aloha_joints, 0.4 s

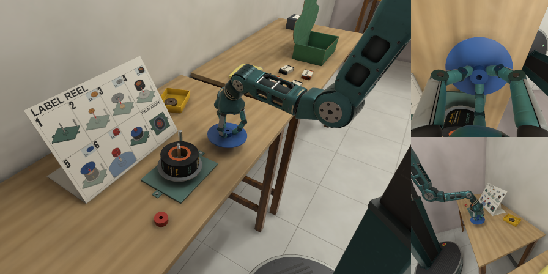R joints -27 7 85 -14 -54 -157, 451 164 62, 0 0 -100, -99 -15 0, 29, tips 0 -23 151, 20 11 152, -19 11 151. Torso joints 821. Base. Camera -298 531 687, 73 -28 -62, -35 -94 1
[-0.472, 0.117, 1.482, -0.253, -0.937, -2.742, 0.20, 0.000, -0.023, 0.151, 0.020, 0.011, 0.152, -0.019, 0.011, 0.151, 0.821, 0.000, 0.000, 0.000]

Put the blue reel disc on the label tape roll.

[-0.660, 0.154, 1.688, -0.290, -1.205, -2.690, 0.09, 0.000, -0.008, 0.144, 0.000, -0.001, 0.141, 0.000, 0.000, 0.140, 0.821, 0.000, 0.000, 0.000]
